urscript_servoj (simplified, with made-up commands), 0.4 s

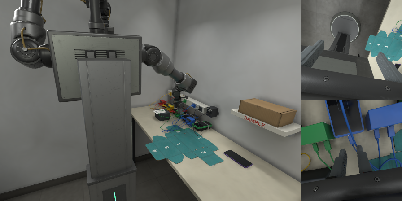R joints 7 59 -6 66 -68 -45 149, 358 -712 100, 0 -30 -95, -100 -1 1, 22. L joints 162 -3 -103 112 -31 57 -130, 261 -59 639, 0 0 -100, 0 -100 0, 110. Torso joints 912. Base. Camera -716 80 653, 86 -39 -32, -41 -91 3
right: servoj([0.1190, 1.0224, -0.0972, 1.1486, -1.1918, -0.7862, 2.6090])
right: rq_move(205)
left: servoj([2.8341, -0.0578, -1.8008, 1.9572, -0.5396, 0.9890, -2.2739])
left: rq_move(0)
set_torso([0.912])
set_base([0.000, 0.000, 0.0000])

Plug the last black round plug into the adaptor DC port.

right: servoj([0.1242, 0.9991, -0.1201, 1.1163, -1.1209, -0.7936, 2.5582])
left: servoj([2.8329, -0.0592, -1.8023, 1.9548, -0.5396, 0.9901, -2.2754])
set_base([0.000, 0.000, 0.0003])
